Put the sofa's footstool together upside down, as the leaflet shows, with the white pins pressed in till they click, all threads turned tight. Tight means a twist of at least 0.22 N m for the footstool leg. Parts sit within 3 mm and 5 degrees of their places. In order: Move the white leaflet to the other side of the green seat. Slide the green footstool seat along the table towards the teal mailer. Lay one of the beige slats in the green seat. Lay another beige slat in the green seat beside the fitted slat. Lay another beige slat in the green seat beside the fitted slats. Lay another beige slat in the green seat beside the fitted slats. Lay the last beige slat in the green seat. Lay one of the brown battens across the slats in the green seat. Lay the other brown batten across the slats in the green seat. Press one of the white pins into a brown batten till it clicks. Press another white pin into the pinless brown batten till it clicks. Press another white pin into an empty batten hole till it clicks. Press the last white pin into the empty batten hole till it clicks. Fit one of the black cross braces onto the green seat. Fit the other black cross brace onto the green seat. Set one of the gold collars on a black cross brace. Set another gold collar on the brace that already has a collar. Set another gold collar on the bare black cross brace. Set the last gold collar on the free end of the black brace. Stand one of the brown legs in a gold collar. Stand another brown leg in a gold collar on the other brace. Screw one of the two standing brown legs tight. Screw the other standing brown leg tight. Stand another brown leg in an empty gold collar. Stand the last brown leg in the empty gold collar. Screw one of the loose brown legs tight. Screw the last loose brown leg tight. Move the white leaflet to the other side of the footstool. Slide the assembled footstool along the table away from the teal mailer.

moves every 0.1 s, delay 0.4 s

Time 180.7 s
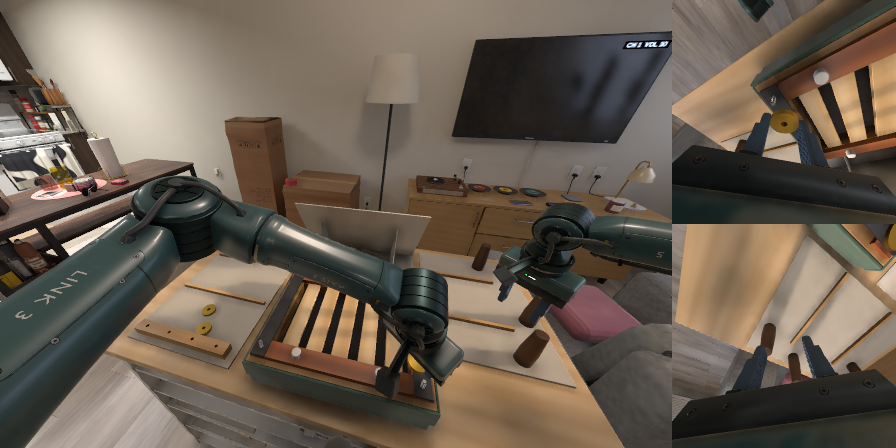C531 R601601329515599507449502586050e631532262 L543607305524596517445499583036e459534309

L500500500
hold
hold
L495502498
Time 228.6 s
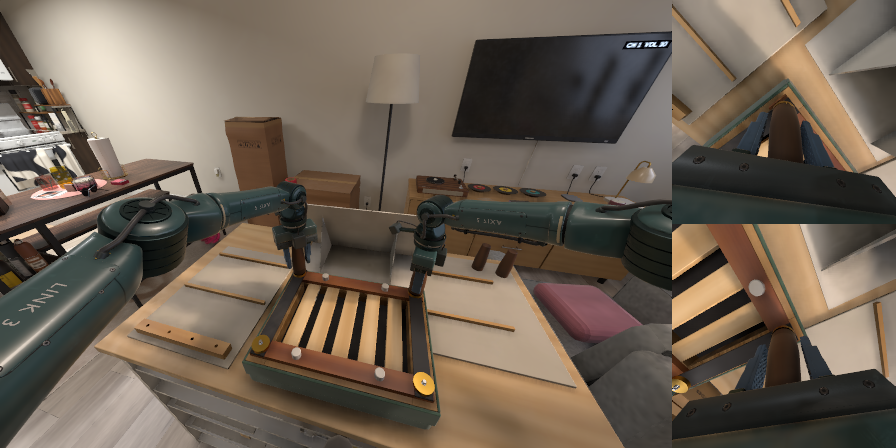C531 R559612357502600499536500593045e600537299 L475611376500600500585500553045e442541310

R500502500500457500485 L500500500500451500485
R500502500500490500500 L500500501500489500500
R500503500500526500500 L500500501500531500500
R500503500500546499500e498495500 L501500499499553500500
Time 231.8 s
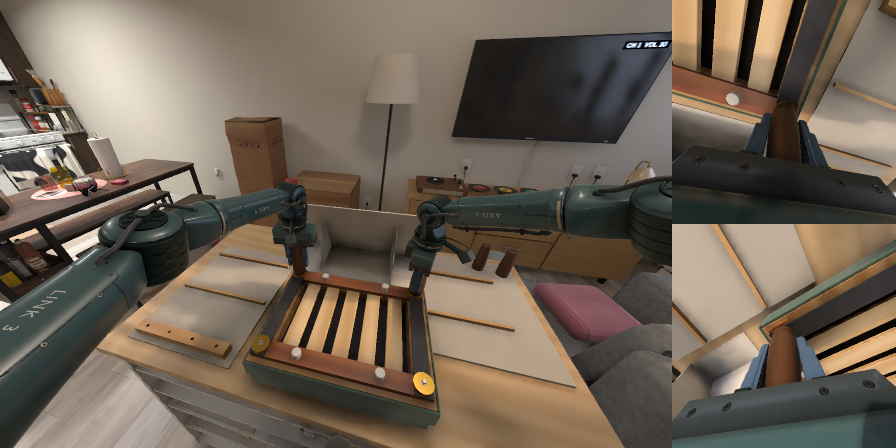C531 R559612357502600500439501421036e596528300 L475611376500600500404500529035e440546311

R500503499499462500509 L500500500500454500500
R501503500499452500500 L500500501500444500500
R501503500499451500500 L500500501500443500500
R500503500499451500500 L500500501500443500500
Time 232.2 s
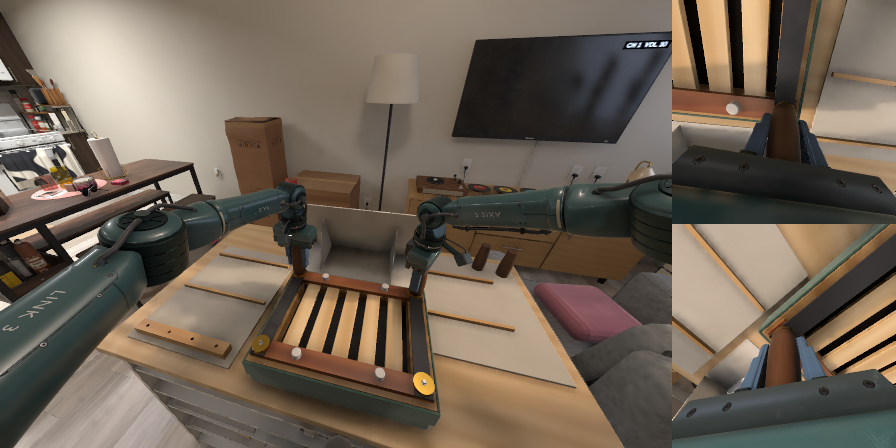C531 R559612357502600500435501424036e596528300 L475611376500600500406500533035e440546310

R500503500499451500500 L500501500500443500500
R500503500499451500500 L500501500500443500500
R500503500499451500500e499503501 L500501500500443500500e501495501
R500503500499451500500 L500500501500443499500
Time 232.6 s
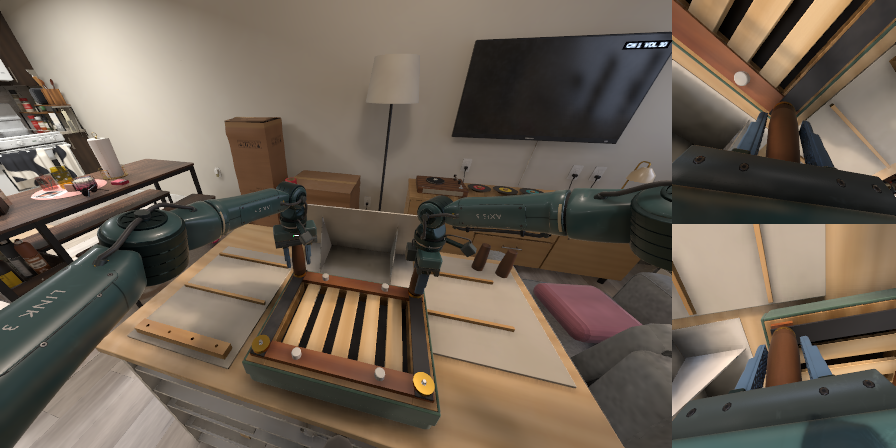C531 R559612357501600500492500400045e597530299 L475611377500600501408500462045e440545311

R500503500499451500500 L500500501500443499500
R500503500500451500500 L500500501500443500500
R500503500500451500500 L500500500499443500500
R500503500499451500500 L500500500500443500500
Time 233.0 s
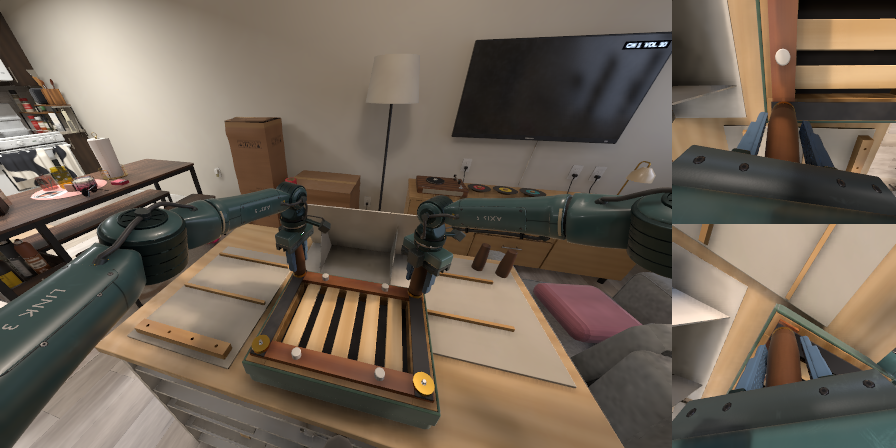C531 R559612357501600499559498419045e598532299 L475611376499600501465500406045e441544311

R500503500499451500500 L500501500500443500500
R500503500499451500500e499502501 L500501500500443500500
R500503500499451500500 L501501500500443500500
R500503500499451500500 L501500500500443500500
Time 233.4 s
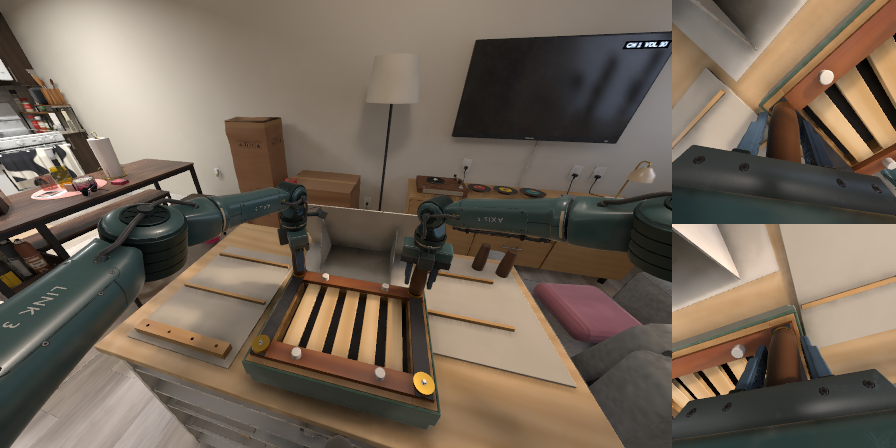C531 R559612357502600500597498477045e599534299 L475611376500600500546500411045e441543311

R500503500499451500500 L500500500500443499500
R500503500499451500500 L500500501500443499500
R500503500500451500500 L500501501500443500500
R500503500500451500500 L500501501500443500500
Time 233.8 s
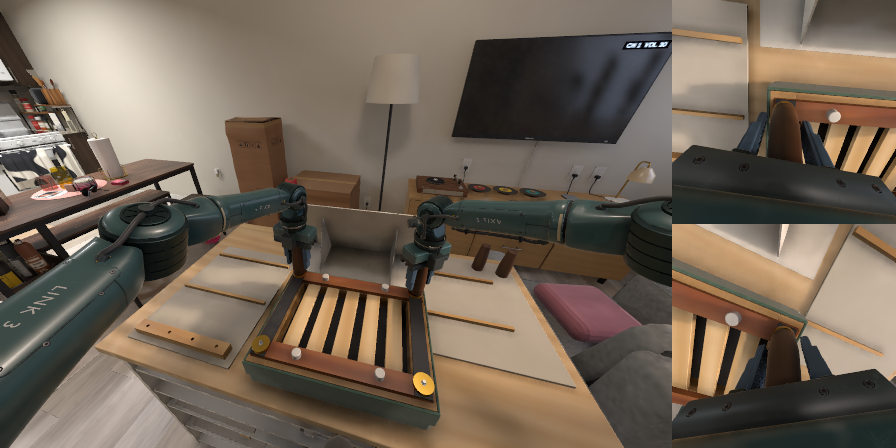C531 R559612357502600499584499554045e599536299 L475611376500600500599501484045e441543311

R500503499499450500500 L500500500500443500500
R500503499499450500500e499502501 L500500500499443500500
R501503499499451500500 L500500500499443500500
R501503499499451500500 L500500500500443500500e502494500
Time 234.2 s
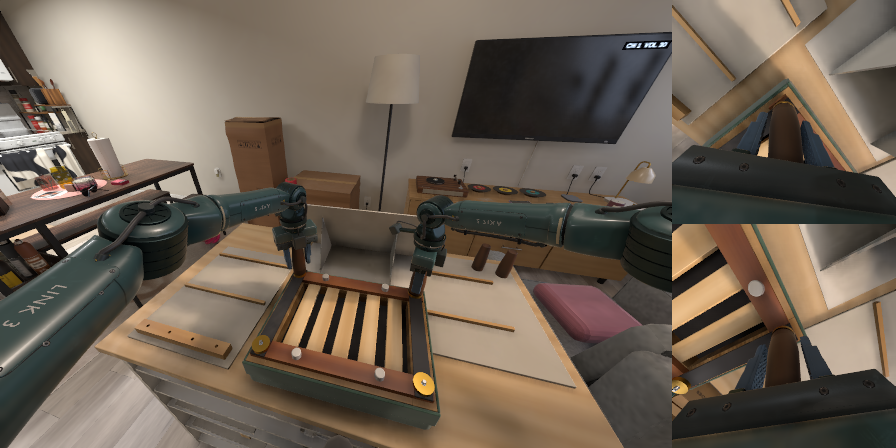C531 R559612357502600500537500593045e600537299 L475611376500600501585500553045e441542311

R501503500499458500485 L500500500500451500485
R500503500500491500500 L500500500500489500500
R500503500500526500500 L500501500500530500500
R500503499500545500500 L500501499500553500500
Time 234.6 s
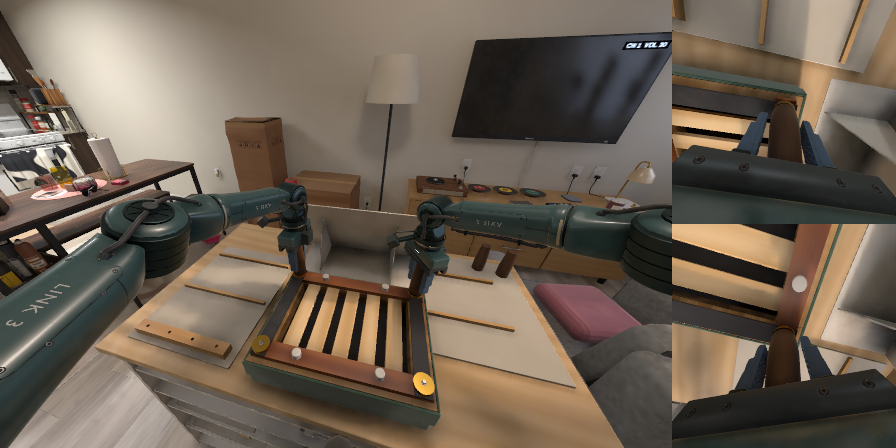C531 R559612357502600499466501594045e600538299 L475611376500600500518500598045e442542311

R500503500500550499500e498495500 L500501499500558500500
R500503500500551499494 L500501499500558500494
R500503500500551499500 L500501499500558500500
R500503500500550499500 L500501499500558501500
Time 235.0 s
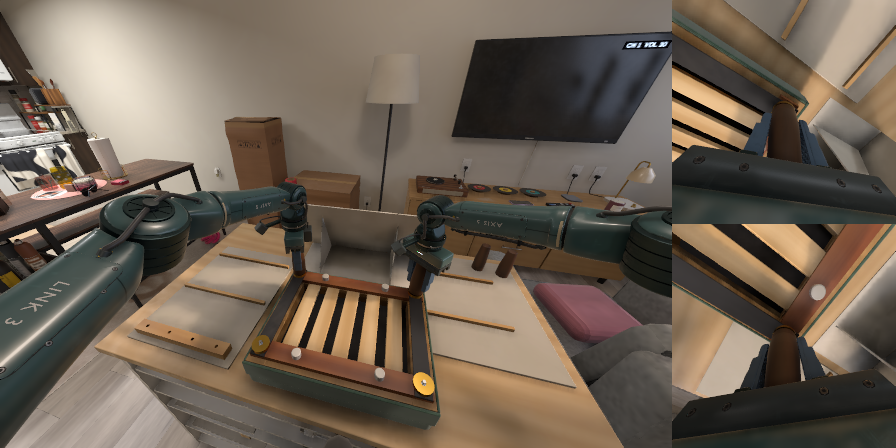C531 R559612357502600499458502591036e600539299 L475611377500600501508499600035e442541310

R500503500500550499500 L500501499500558501500
R500503500500551499500 L500501499499558500500
R500503500500551498500 L500501499499558500500
R500503500500550498500e496496502 L500501499500558501500
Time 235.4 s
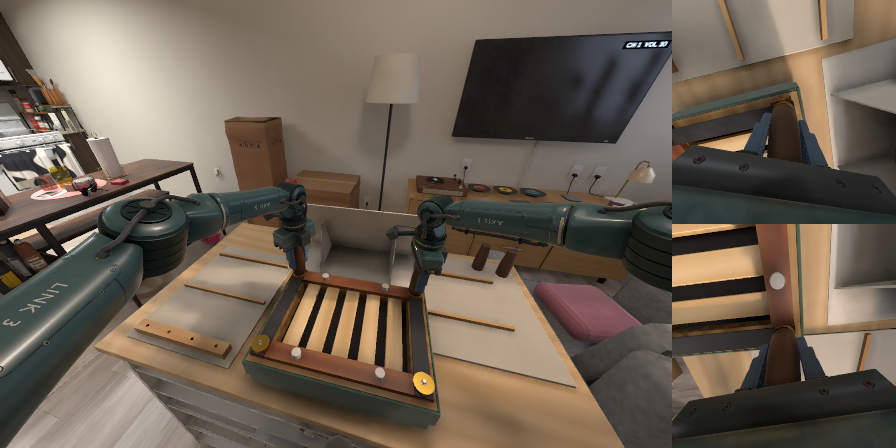C531 R559612357501600499519501598036e600537299 L475611377500600501572499569035e441542310

R500503500500550498500 L500501499500558501500
R500503500499551498500 L500501499500558501500
R500503500499551498500 L500501499500558501500
R500504501499550498500e494494502 L500501499500558501500
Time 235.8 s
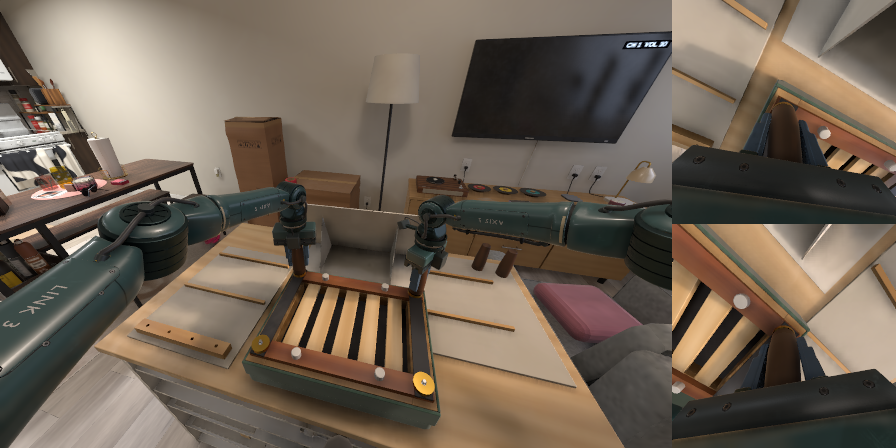C531 R559612357501600499579500562036e600536299 L475611377500600501600500494035e441543311

R500504501499550498500 L500501499500558501500
R500504500499551498500 L500501499500558501500
R501504500499551498500 L500501499500558501500
R501504500499550498500 L500501499500558501500
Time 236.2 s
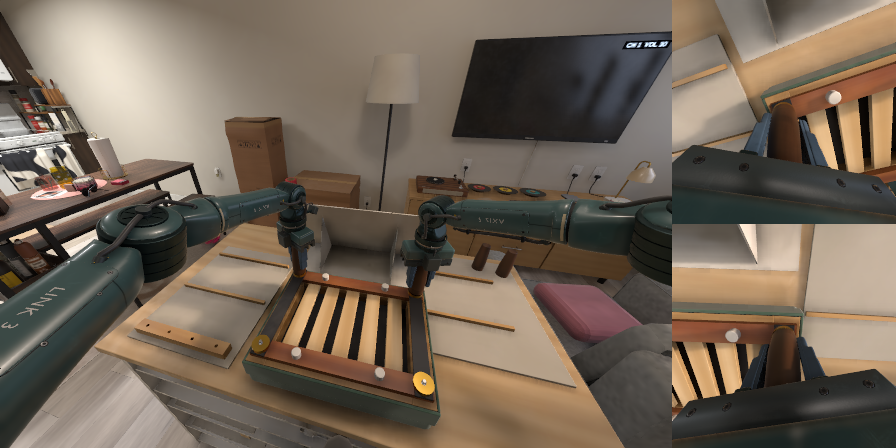C531 R559612357501600500599499486036e599534299 L475611377501600501555500416035e441544310

R501504500499550498500 L500501499500558501500e500497500
R501504500499551498500 L500501500500558501500
R501504500499551498500 L500501500500558500500
R501504500498551499500 L500501500500558500500
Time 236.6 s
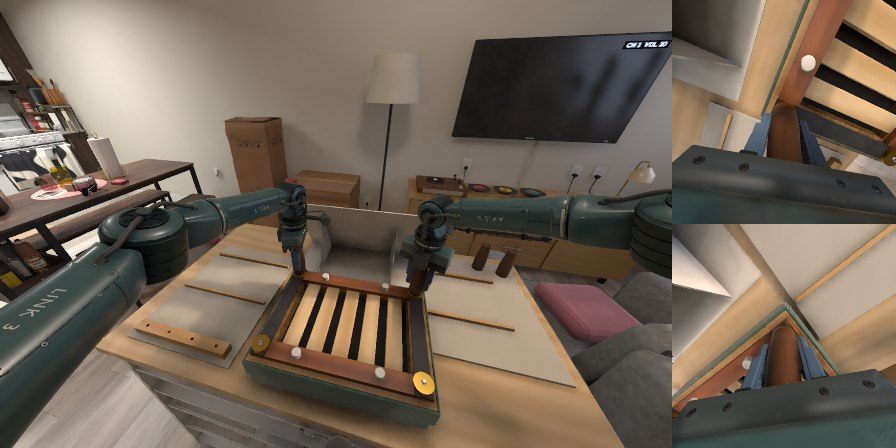C531 R559612357501600500566500425036e599532299 L475611377501600500475500403035e441545311

R501504500499551499500e494494502 L500501500500557500500
R501504500499550499500 L500501500500557500500
R501504499499547499500 L500501500500553500500
R501504499499531499500 L500501500500534500500
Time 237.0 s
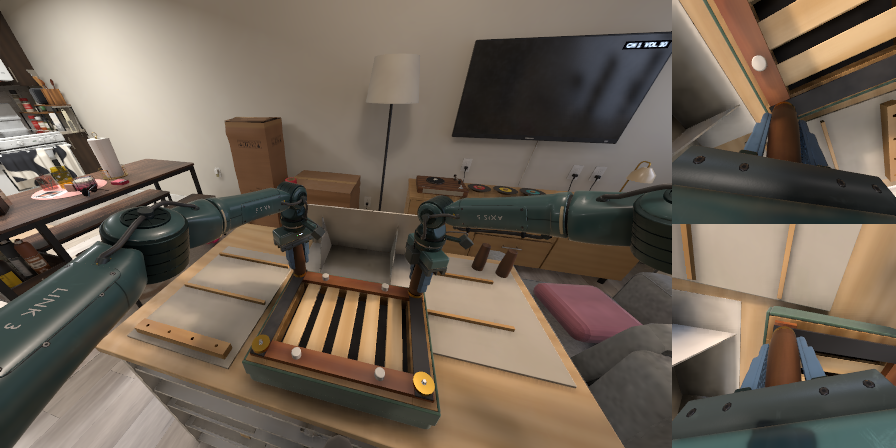C531 R559612357502600500501500400036e597531299 L475611377500600500412500453035e441545311

L500501500500513500500
hold
hold
R501504499499482500510 L500501500500477500510
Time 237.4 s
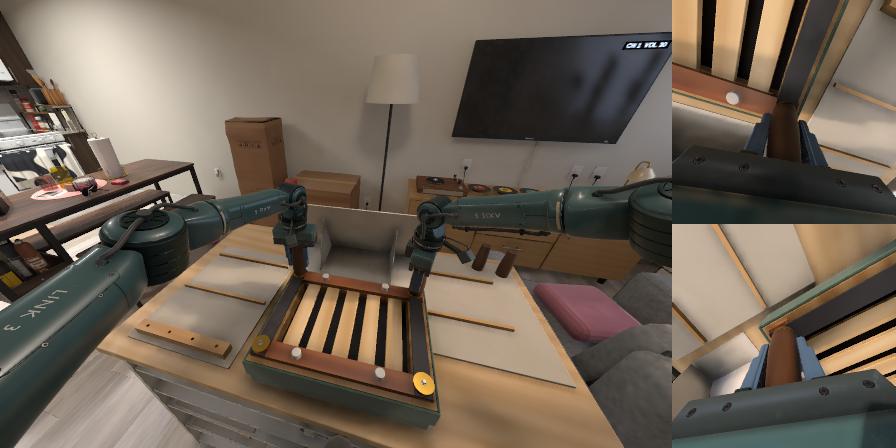C531 R559612357502600500443501418036e596529300 L475611377500600501402500521035e441545311

R501504499499462500509 L500501500500454500500
R501504499499452500500 L500501500499444500500
R500504500499451500500 L500499501500443500500
R501504500499451500500 L500499500500443500500
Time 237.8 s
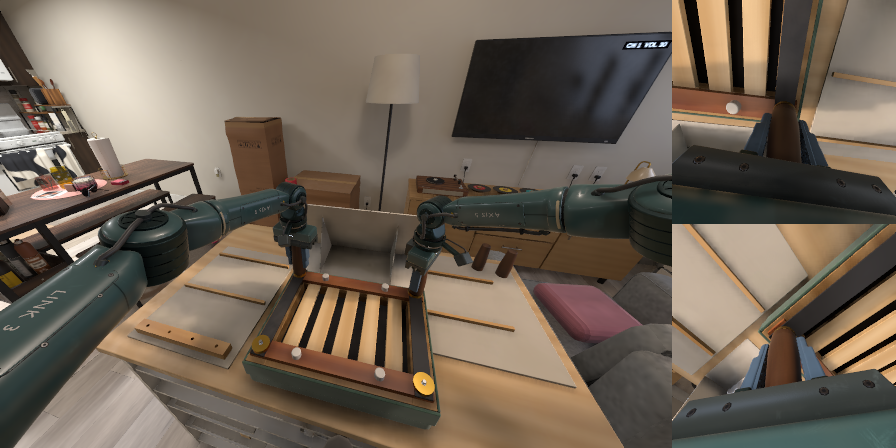C531 R559612357502600500435501424036e596528300 L475611377500600501405500533035e441546311

R501504500499451500500 L500500500500443500500
R500504500499451500500e499503501 L500501501500443500500
R500504500499451500500 L501501501500443500500
R500504500499451500500 L500501501500443499500
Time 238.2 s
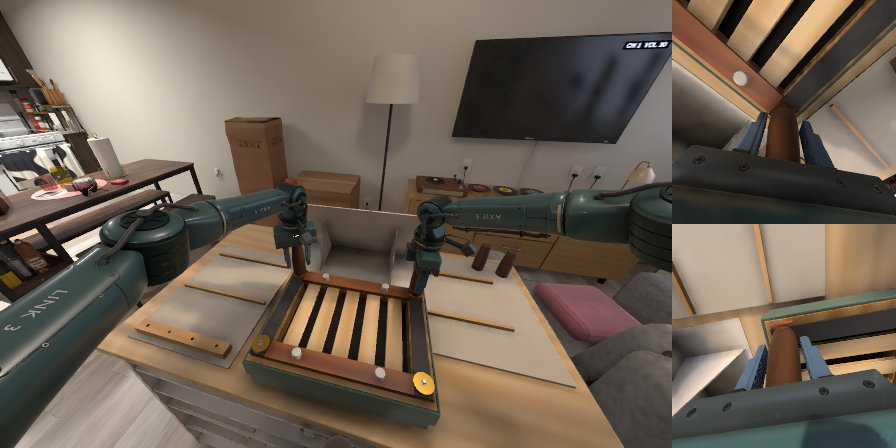C531 R559612357501600499492500400045e597531300 L475611377500600500408500461045e441545311

R500504500499451500500 L500500501500443499500
R501504500499451500500 L500500501500443500500
R500504500499451500500e501505500 L500501500500443500500e502495500
R500504500499451500500e499503501 L500501500500443500500
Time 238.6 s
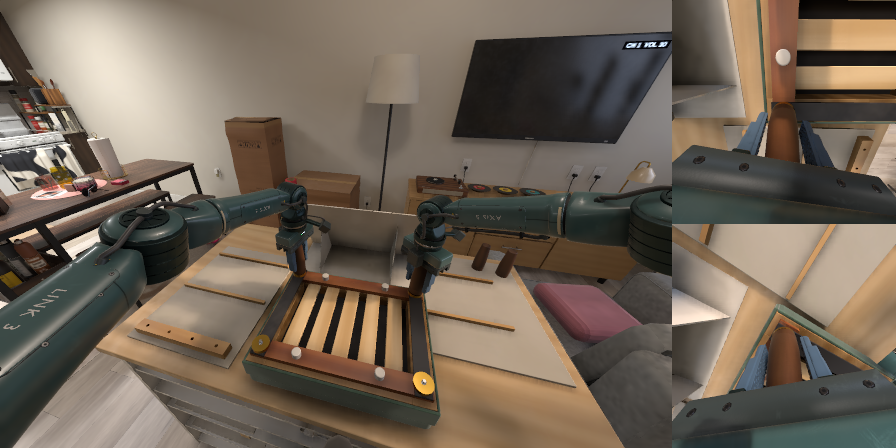C531 R559612357502600499566499425045e598533299 L475611376500600500476500403045e441545311

R500504500499451500500 L500500501500443500500
R500504500499451500500 L500500501500443500500
R500504500499451500500 L500501500500443500500
R501504500499451500500 L501501500500444499500
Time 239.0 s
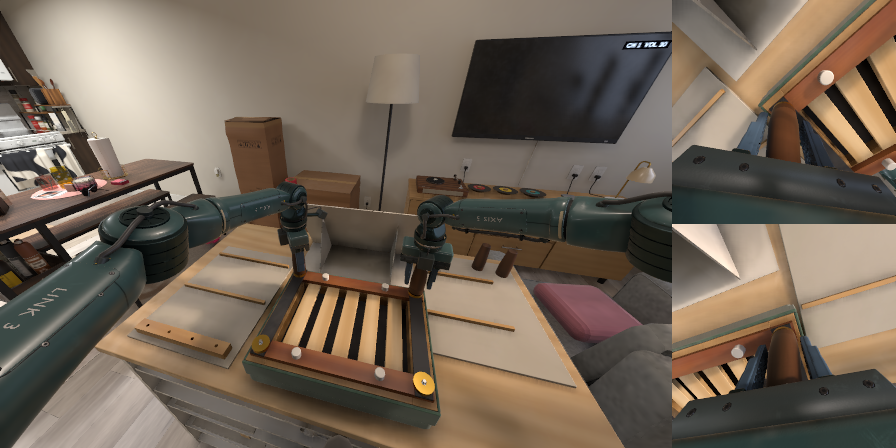C531 R559612357502600500599498486045e599534299 L475611376500600501555501417045e441543311

R501504500499451500500 L500501501500444499500
R501504500499451500500 L500500501500443500500
R500504499499451500500 L500500500499443500500
R500504499499451500500e499502501 L501500500499443500500
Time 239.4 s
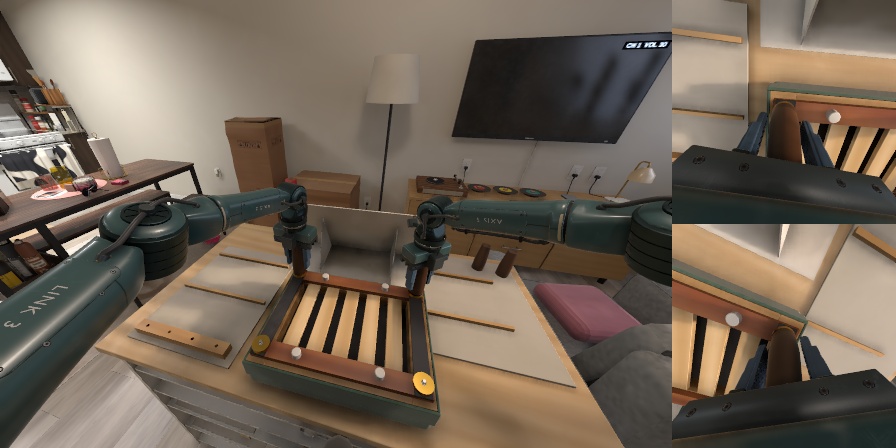C531 R559612357502600500584499554045e600536299 L475611376500600501599500484045e441543311

R500504499499451500500e499502501 L500501500500443500500
R501504500499451500500e499503501 L500500500500443500500
R501504500499451500500e500504500 L499500500500443500500
R501504500499451500500e500504500 L500500501500443500500
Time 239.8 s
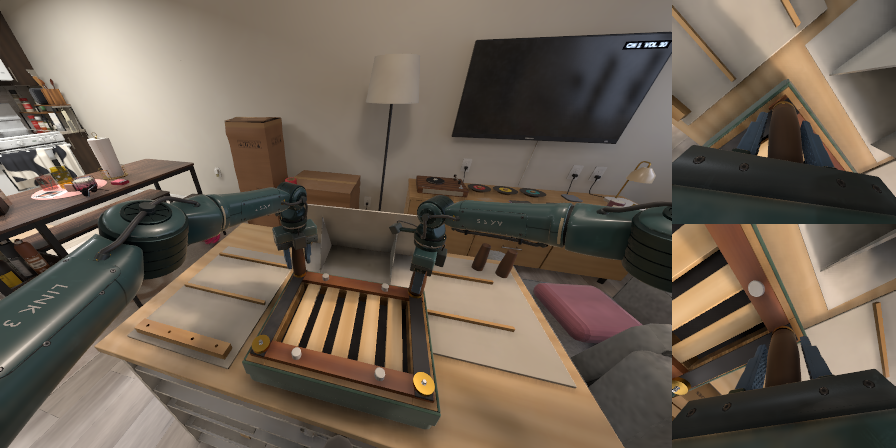C531 R559612357501600500528500596045e600537299 L475611376500600500579500562045e442542311

R501504500499457500485e500503500 L501501501500451500485
R501504500499490500500 L501501501500489500500
R500504499500526500500 L500501500500530500500
R500504500500546499500 L500501499499552500500
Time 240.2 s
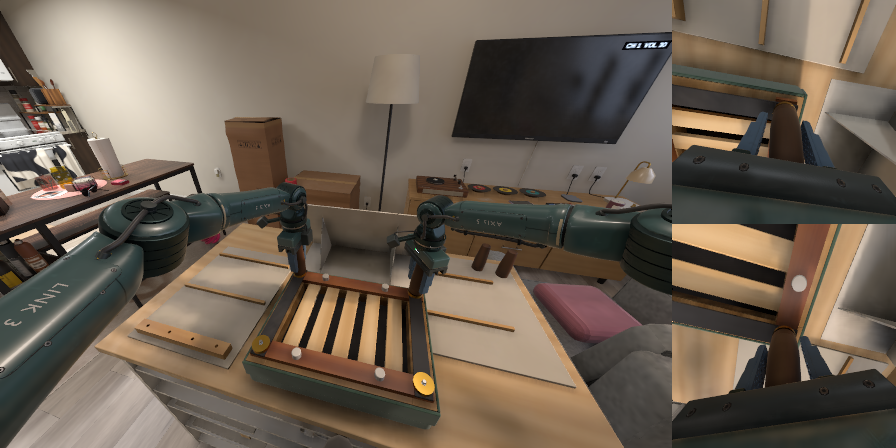C531 R559612357502600499467501594045e600538299 L475611376500600501518499598045e442541311

R500504500500550499500 L500501499499558500500
R500504500500550499500 L500501499500559500494
R500504500500551499500 L500501499500558500500
R500504500500551499500e498495500 L500501499500558500500
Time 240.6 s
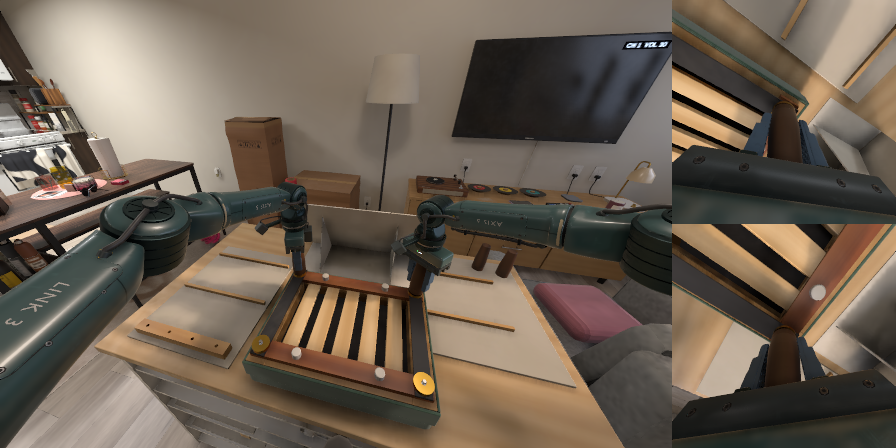C531 R559612357502600499451502587036e600538299 L475611377500600501498499600035e442541311

R500504500500550499500 L500501499500558500500
R500504500500550499500 L500501499500558501500
R500504500500551499500 L500501499500558501500e501500501
R500504500500551498500 L500501499499558501500
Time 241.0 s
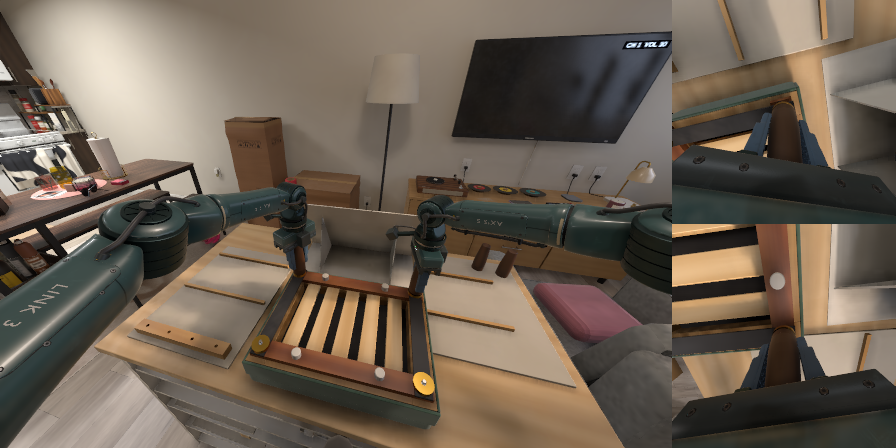C531 R559612357501600499519501598036e600538299 L475611377500600501572499569035e441542311

R500504500500550498500 L500501499499558501500
R500504500500550498500 L500501499500558501500
R500504500500551498500 L500501499500558501500
R500504500500551498500 L500501499500558501500
